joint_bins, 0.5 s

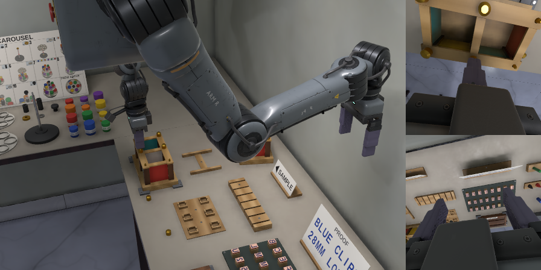R joints 24 -9 -10 79 -14 -105 26, 546 -97 368, 0 0 -100, 0 -100 0, 94. L joints -30 63 -40 95 -19 -28 78, 92 428 121, 0 0 -100, 0 -100 0, 0. Torso joints 752. Base. Camera -82 -958 1035, 23 81 -54, 96 -29 -3

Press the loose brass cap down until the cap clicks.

128 128 128 129 128 128 128 255 132 119 125 118 130 129 121 0 128 128 128 128
